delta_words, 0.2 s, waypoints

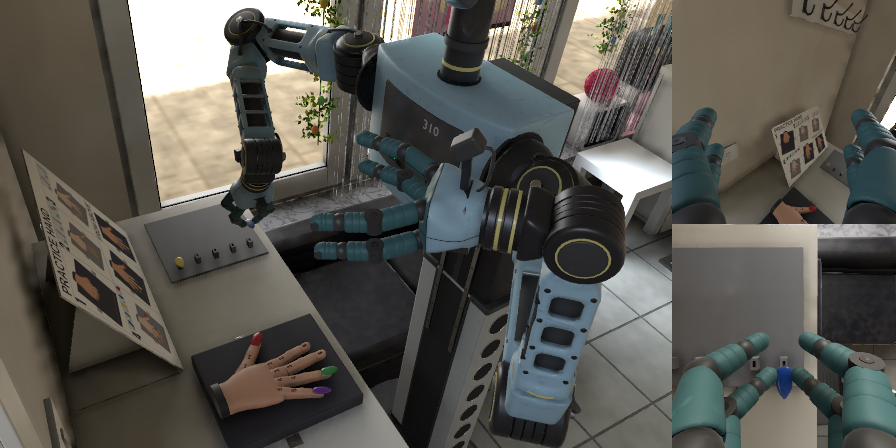R -147 816 1016, -20 91 36, 87 0 49, 24, tips 19 -20 131, 19 20 131, -19 14 132, -19 -14 132. L 34 352 480, -93 10 34, 33 -11 94, 112, tips 19 66 131, 19 -66 131, -19 -66 131, -19 66 131. Base. Camera 1804, 4 63 77, 100 -6 0

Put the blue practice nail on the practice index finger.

R right 20 up 10 near 77 ccw 23 close 1i500500500m500494498r500506498 L right 0 B500500501
